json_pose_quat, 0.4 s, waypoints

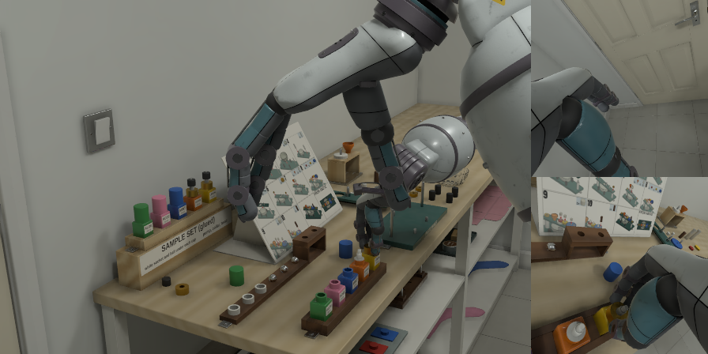R 540 -459 82, 1 0 -100, 22 -98 0, 21, tips 19 37 152, 34 78 154, 8 78 154. L 699 397 518, 0 0 -100, -100 0 0, 119, tips 21 14 152, 30 -130 154, 6 -130 154. Base. Camera 731 994 733, 4 -95 -31, -100 -3 -3
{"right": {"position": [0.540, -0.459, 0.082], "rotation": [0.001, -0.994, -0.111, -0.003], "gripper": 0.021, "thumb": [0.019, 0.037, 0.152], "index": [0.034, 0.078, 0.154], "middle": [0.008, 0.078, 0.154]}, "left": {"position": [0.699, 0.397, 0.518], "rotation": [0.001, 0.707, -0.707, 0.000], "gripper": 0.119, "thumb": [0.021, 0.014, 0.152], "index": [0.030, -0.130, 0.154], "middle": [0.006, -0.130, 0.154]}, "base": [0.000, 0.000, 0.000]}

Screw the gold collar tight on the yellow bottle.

{"right": {"position": [0.539, -0.459, 0.082], "rotation": [0.000, -0.994, -0.110, -0.001], "gripper": 0.024, "thumb": [0.019, 0.036, 0.153], "index": [0.034, 0.079, 0.154], "middle": [0.008, 0.080, 0.154]}, "left": {"position": [0.699, 0.398, 0.518]}}
